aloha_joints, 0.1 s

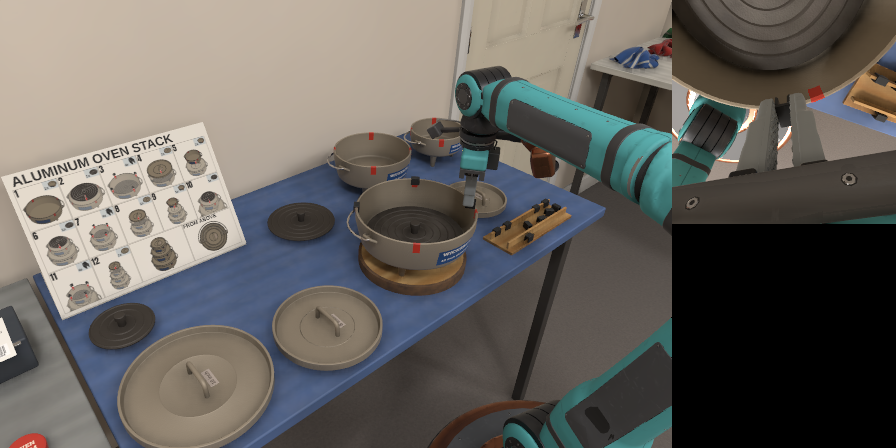R joints 41 -24 117 -1 86 129, 325 -237 191, -1 -1 -100, 17 -99 1, 12. Camera 154 708 762, 37 -74 -57, -90 -44 -1
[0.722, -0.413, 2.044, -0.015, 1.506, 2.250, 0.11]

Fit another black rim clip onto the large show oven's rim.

[0.514, -0.431, 2.055, 0.003, 1.517, 2.360, 0.00]
